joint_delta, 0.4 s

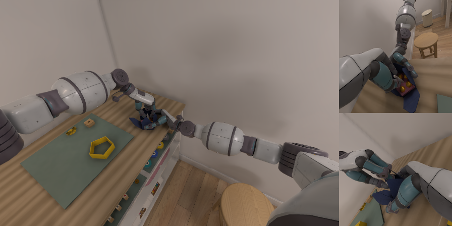R joints 45 48 -50 95 104 3 32, 755 -149 859, 31 93 -19, 94 -32 -6, 98, tips 22 -1 154, 30 121 155, 6 114 155. L joints 100 12 -95 63 119 -61 -69, 754 -153 898, -1 -2 -100, 31 95 -2, 8, tips 22 -38 153, 24 -78 155, 9 -55 87. Torso joints 494. Base. Head -24 44. Camera 182 -33 1464, 66 -29 -69, -41 -91 0

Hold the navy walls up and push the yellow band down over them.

R504502494500503502500488t499500500i500501500m500497500 L525549502569498502539507t500506500i499494500m499500505 B500500500 E500500
